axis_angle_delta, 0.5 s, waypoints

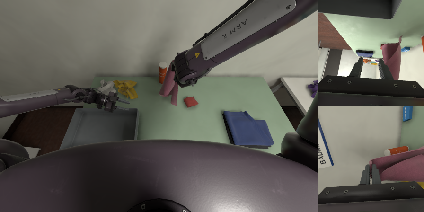R 586 -98 476, 91 1 -41, -41 0 -91, 4. L 434 204 259, 0 -82 -57, 100 0 0, 40. Base. Head 0 62. Camera 122 2 855, 47 0 -89, 0 -100 0

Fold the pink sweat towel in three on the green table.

right position: -0.1 0.0 0.1; rotation: 0.36 -0.93 0.01 0.2; gripper: 0.0
left position: -0.1 0.0 0.0
base: 0.0 0.0 0.0
